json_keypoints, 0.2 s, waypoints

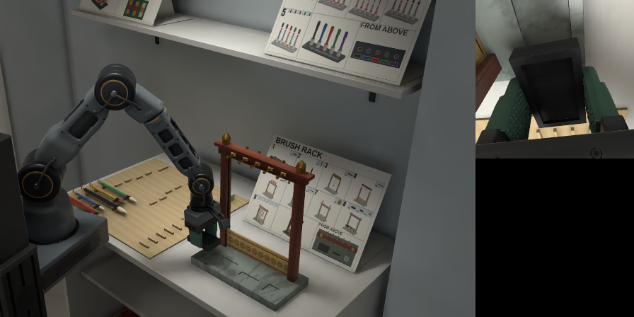R 284 -358 83, 3 -3 -100, -97 25 -4, 50. Base. Camera -915 -1003 986, 82 37 -43, 42 -91 2
{"arm": {"points": [279.9, -354.9, 203.2, 317.2, -366.9, 84.6, 250.0, -349.2, 82.0]}, "base": [0.0, 0.0, 0.000]}

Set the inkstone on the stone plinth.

{"arm": {"points": [270.9, -403.1, 193.4, 299.5, -411.3, 73.4, 242.2, -395.2, 73.4]}, "base": [0.1, 0.0, 0.000]}
